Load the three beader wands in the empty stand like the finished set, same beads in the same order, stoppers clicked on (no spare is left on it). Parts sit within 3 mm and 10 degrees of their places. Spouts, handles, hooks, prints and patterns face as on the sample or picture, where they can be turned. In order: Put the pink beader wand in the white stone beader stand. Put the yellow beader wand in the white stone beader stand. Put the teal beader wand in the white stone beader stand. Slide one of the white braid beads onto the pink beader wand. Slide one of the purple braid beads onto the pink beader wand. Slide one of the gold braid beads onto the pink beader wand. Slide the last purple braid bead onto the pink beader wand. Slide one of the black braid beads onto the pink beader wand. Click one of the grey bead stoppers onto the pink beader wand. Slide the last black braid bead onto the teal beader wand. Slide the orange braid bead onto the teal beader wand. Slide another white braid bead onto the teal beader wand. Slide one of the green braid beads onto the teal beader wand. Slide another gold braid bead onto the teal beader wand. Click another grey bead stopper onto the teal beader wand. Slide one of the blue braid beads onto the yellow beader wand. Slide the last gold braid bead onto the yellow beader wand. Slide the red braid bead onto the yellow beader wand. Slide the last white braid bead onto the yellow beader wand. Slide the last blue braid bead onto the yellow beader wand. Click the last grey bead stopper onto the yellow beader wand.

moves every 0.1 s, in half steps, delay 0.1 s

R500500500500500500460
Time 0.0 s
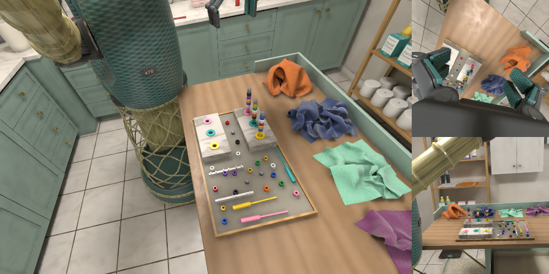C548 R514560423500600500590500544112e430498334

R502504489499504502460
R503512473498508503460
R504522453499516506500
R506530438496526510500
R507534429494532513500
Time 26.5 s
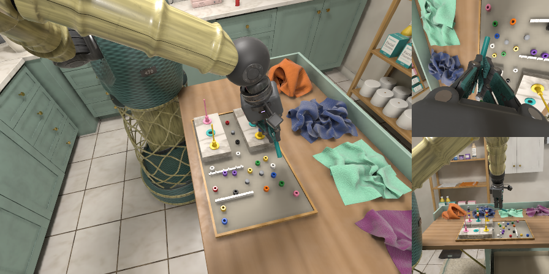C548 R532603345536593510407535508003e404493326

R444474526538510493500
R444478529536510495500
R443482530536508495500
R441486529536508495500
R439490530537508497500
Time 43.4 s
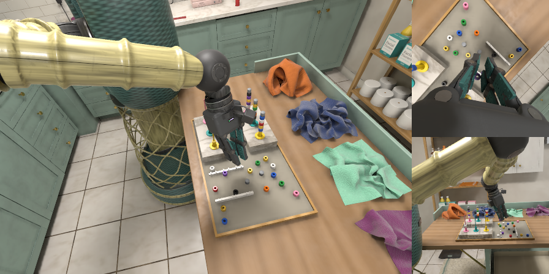C548 R507610335521594474423500436014e389511311

R472446589502474501500
R469464599500474500500e486478510
R466476604500474500500
R466482604500474500500
R466486604502476501500
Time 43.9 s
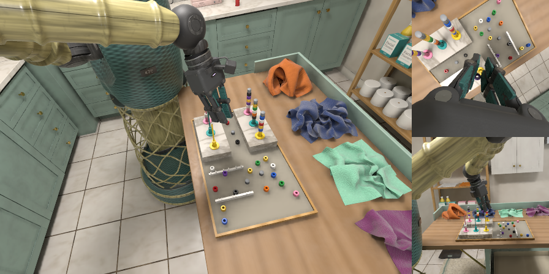C548 R499596360527594480441500419014e383502315

R470494597502478501500
R475502581500480500500e517494506
R483510553501486498500e514504500
R492516528501492498500e511506497
R497512512
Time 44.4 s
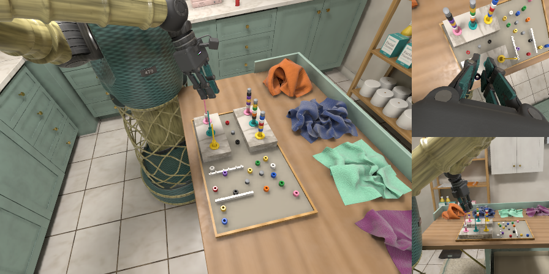C548 R491595383531594485458500409014e386498318

R500504504502498501500
hold
R500500500500500500500
R500502500
R500512500
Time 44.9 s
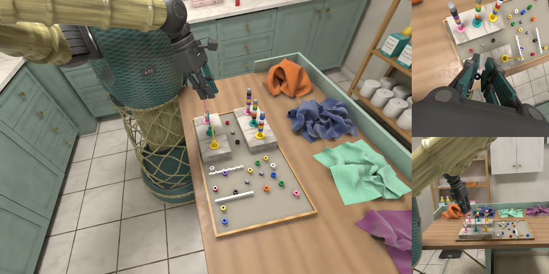C548 R490596384531594487459501409014e387499318

R500524500
R500540500
R502550501
R502554501
R500552500
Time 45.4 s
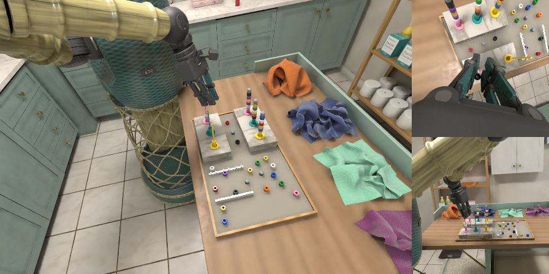C548 R491604384531594487459501409014e391502316

R500538500
R500522500500500500510
R499510502500500500507
hold
R500500500
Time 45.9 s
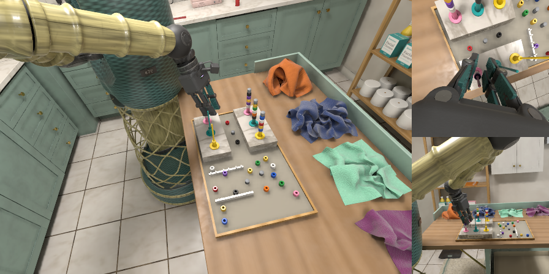C548 R490613384531594487459501409022e395507314

hold
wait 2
R500478500
R500452500e479478511
R502428497e466468512
R507420488498500499500e461464513
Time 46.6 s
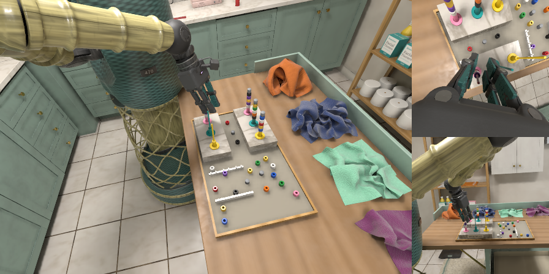C548 R490608384531594486459500409021e393504315

R524440461498504496500e465480507
R540472433497508493500e476504497
R548506417495508492500e491522487
R549530418494508491500e504532482
R547542421494508491500
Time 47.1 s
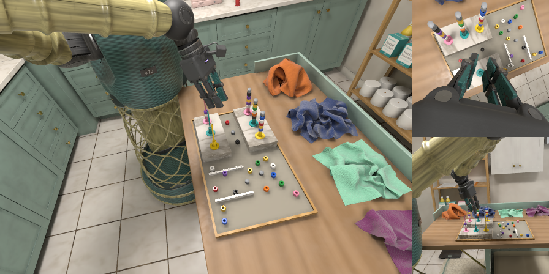C548 R498597371535592483456500410021e385502316

R545548424494508491500
R545552424494508491500
R543552423494508491500
R542554425495508490500
R542552429496508491500
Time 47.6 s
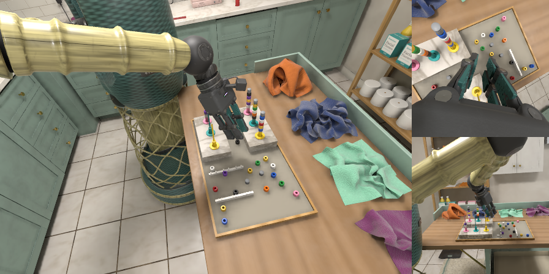C548 R511609350539589476449499414021e389512311

R537548438495506492500e514552481
R530544448495504492500e512546484
R519536467
R509524486498502496500
R503512499
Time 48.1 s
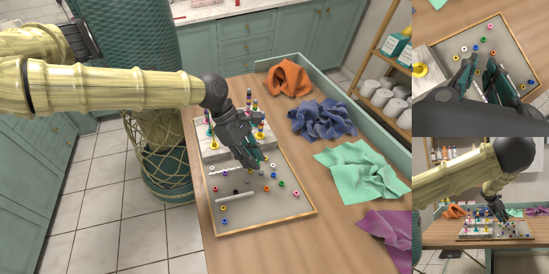C548 R520622334544585471445500417021e393524307

hold
hold
R502518501
R502534501
R501536498
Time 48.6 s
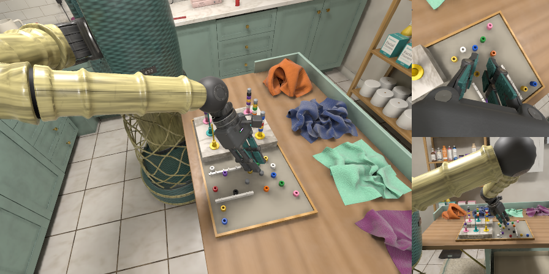C548 R520624334544585470444500417021e394526306

R500526500
hold
hold
R500500500
R500500500500500500479
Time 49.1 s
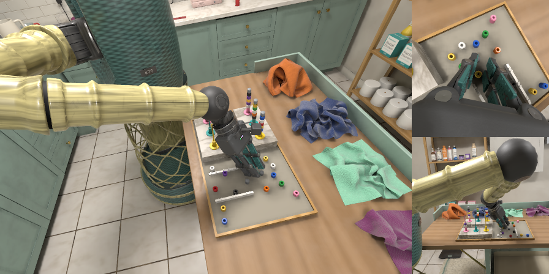C548 R520630334545585470444500417021e395529305

hold
hold
hold
hold
hold
R497476505502504501500
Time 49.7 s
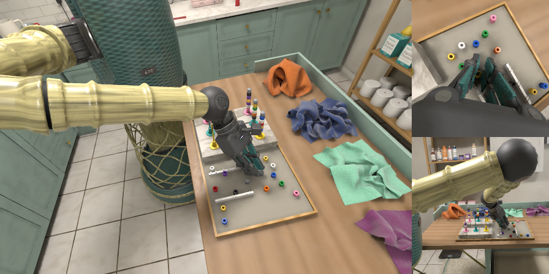C548 R520630334545585470444500417014e395529305

R493452512502508501500
R483432532501516503500
R469426549502526504500
R461426563502530504500
R455434571502530504500
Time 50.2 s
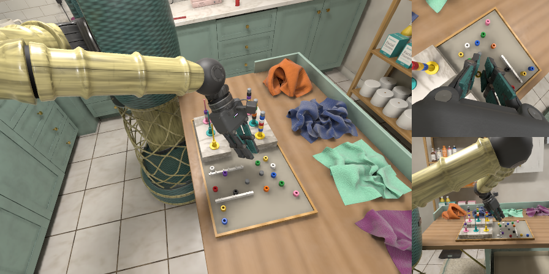C548 R515615342539586466432501426014e394519308

R452440576501530503500
R450446580501530503500
R448452583499530502500e522450533
R446454582499530502500e525452535
R445458584500530500500
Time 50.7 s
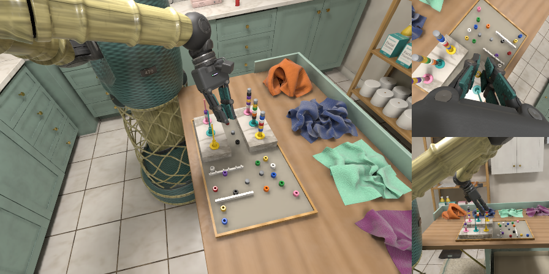C548 R501600363527586457415500448014e398504317

R447464585498530499500
R450478580497526501500
R457494565497522501500
R473510540499518502500
R488520519500510500500
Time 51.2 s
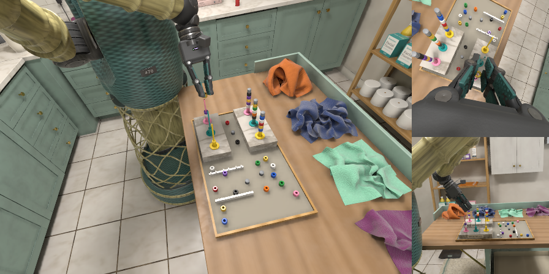C548 R488593383517585450405500469014e407490328

R499514506500504500500
hold
R499500502
hold
R500502500
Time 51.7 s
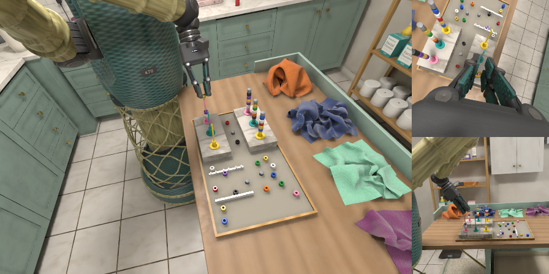C548 R487596384515585449404500472014e411490330

R500512500
R500526500
R500548500e530530490
R502564501
R500554500
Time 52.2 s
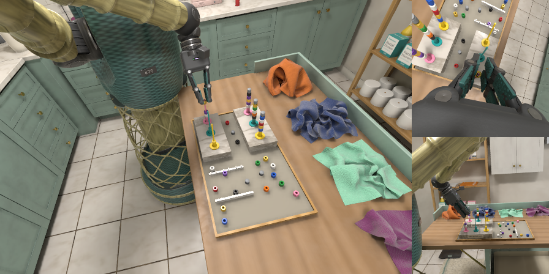C548 R487604384515585449404500472014e415494329

R500528500500500500510
R499508502500500500507
R499502502
hold
hold
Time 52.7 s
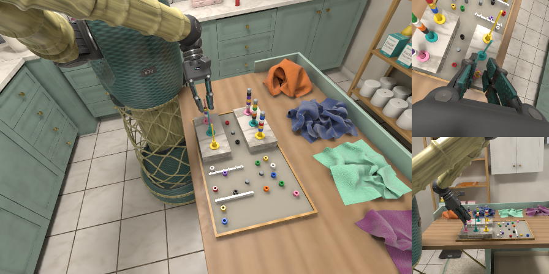C548 R487610384515585449404500472021e420498328

hold
R500478496503500499500
R503458488
R508448465504502500500
R515448439506504501500
R521460418508504503500
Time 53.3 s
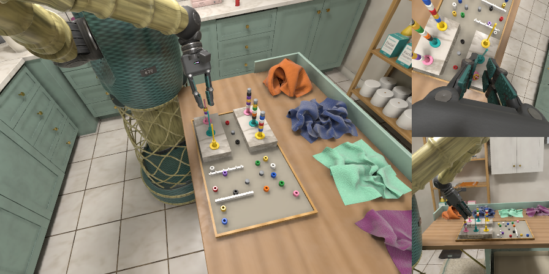C548 R488602381514586451404500473021e412495327

R521474410508502503500e431522464
R522486405506502501500e440530464
R523496403506504501500e449530468
R523506403506504501500
R524516406506504501500
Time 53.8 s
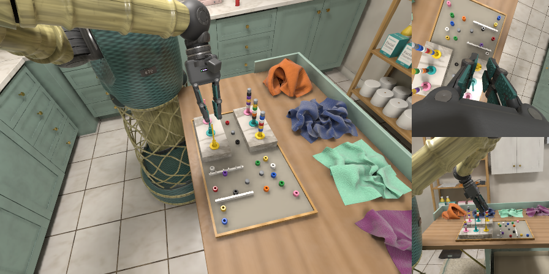C548 R494596356511590457403500476021e394500318

R521534414507502500500
R518550422507502500500
R514570436506504501500
R513582454504504500500e513560475
R509580475504502500500
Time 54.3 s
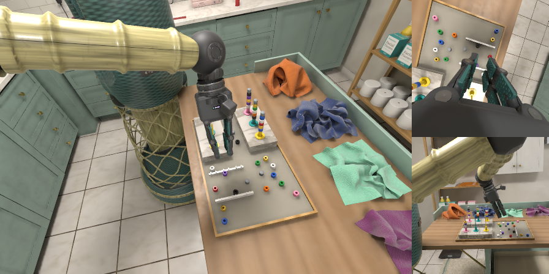C548 R499607333508593464402500479021e389512311

R503570488504502500500
R502550497
R502532501
R501514503500500500500
hold
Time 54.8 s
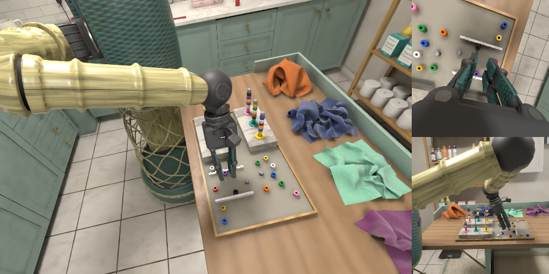C548 R500623329507594466402500481021e392522307

hold
hold
hold
R500518500
R499534502
R502534501
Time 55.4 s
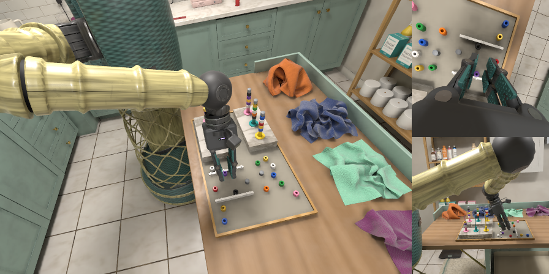C548 R500625329507594466402500481021e393523307

R502524501
R499512502
hold
hold
R500500500500500500479
